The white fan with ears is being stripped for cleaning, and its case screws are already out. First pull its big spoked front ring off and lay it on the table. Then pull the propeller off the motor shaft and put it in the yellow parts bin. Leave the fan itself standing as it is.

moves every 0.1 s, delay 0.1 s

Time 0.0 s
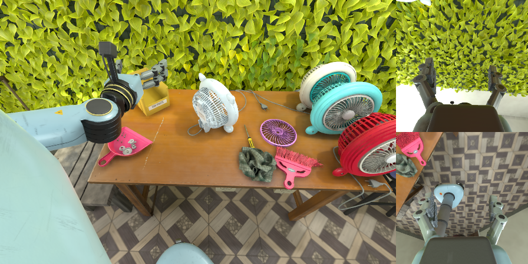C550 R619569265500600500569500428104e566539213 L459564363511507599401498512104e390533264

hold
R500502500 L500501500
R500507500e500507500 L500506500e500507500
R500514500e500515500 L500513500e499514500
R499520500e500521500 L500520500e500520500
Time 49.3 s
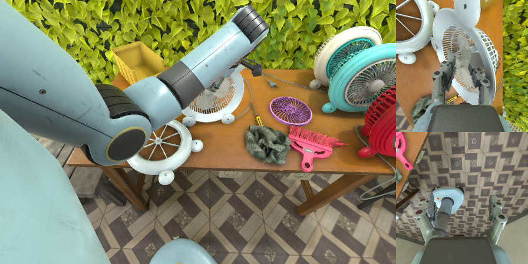C550 R619569265500600500570500428104e566539213 L507584373473585545522460589030e466548292

L511484484503501497500
L510488488507503492500
L507496492510504488500
L505502496512504486500
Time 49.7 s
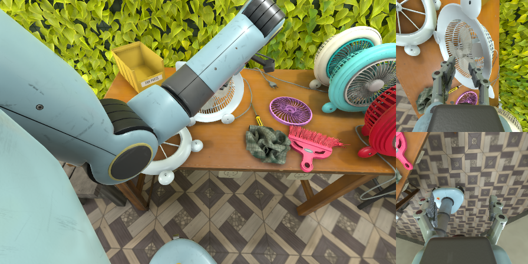C550 R619569265500600500570500428104e566539213 L511578367476585548522457588030e468549285

L503507499512505485500
L502509501512505485500
L501511502512505485500
L500512502513506485500
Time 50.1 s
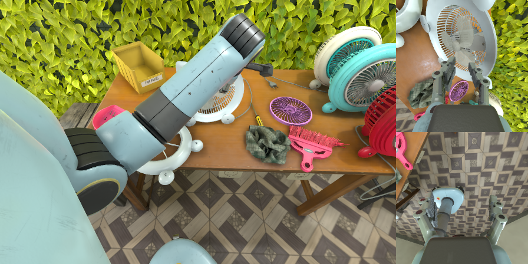C550 R619569265500600500570500428104e566539213 L514579366499577564515437576030e458553275

L499512502512506485500
L498511502512506485500
L497510502511506486500
L497509501510506486500
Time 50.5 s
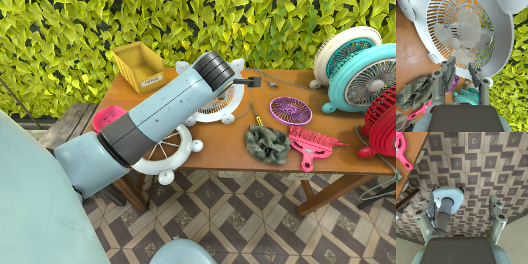C550 R619569265500600500570500428104e566539213 L514584367519562576506422562030e444554269

L497507501508505488500
L498505500506504492500
L499503500504503495500
hold
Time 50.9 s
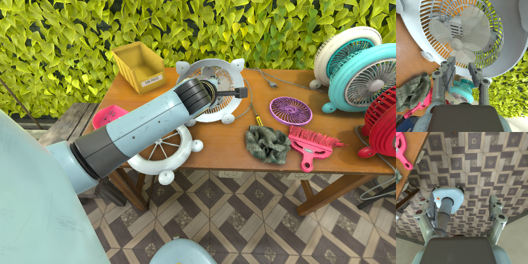C550 R619569265500600500570500428104e566539213 L513587367534548581496415552030e435553266

hold
L500500501500500500540
L501501503500499499540
L502502505500499497540
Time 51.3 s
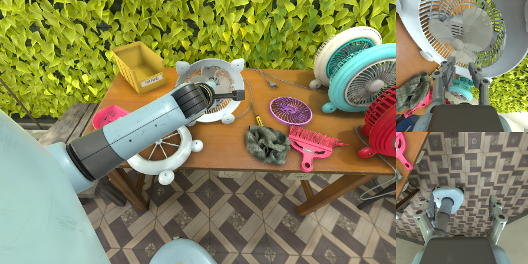C550 R619569265500600500570500428104e566539213 L513588367536546581495414551031e434553266

L502503506499498496540
L502504507499498496536
L502504507500498497500
L502503507500498497500
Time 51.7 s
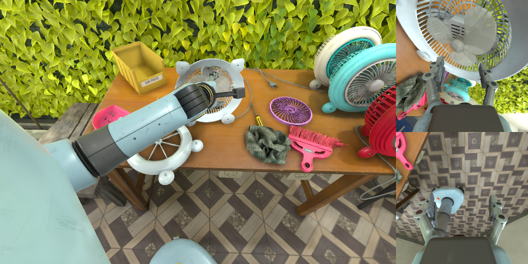C550 R619569265500600500570500428104e566539213 L513589370536545582490415551073e435553269

L503503508
L504505510500499498500
L505507512
L506507514
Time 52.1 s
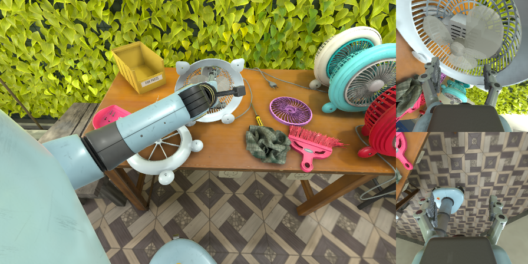C550 R619569265500600500570500428104e566539213 L515591374536543582485415551088e437553272

L506507513
L505506511
L503503507
hold
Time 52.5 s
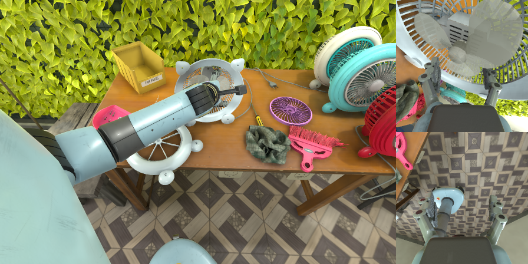C550 R619569265500600500570500428104e566539213 L517594379536543583485415551088e441553277

hold
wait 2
L500500500500500500466
hold
hold
